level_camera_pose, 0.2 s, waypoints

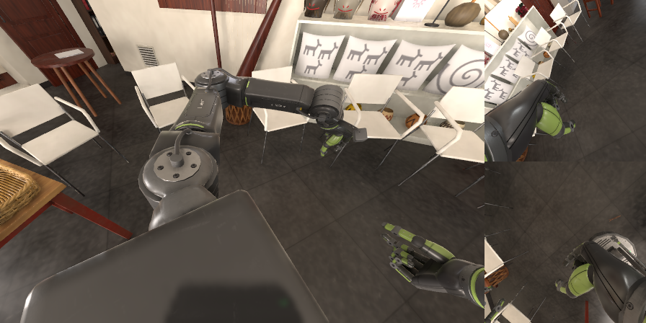R 351 409 117, -39 39 84, 41 89 -22, 18, tips 15 23 124, 15 71 126, 6 43 74, -10 40 66, -21 40 59. L 302 401 382, 0 100 0, -92 0 -39, 25, tips 14 -19 124, 16 -74 125, 6 -44 74, -10 -40 66, -22 -39 60. Base. Head 62 50. Camera 1416, 0 77 64, 100 0 0
R588602279461539584541589478018t500500500i500500500m500500500r500500500l500500500 L575600345500600500408500461025t500500500i500500500m500500500r500500500l500500500 B500500500 E500500

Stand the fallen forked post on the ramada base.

R585605283469519593502598481018i500501499 E499500
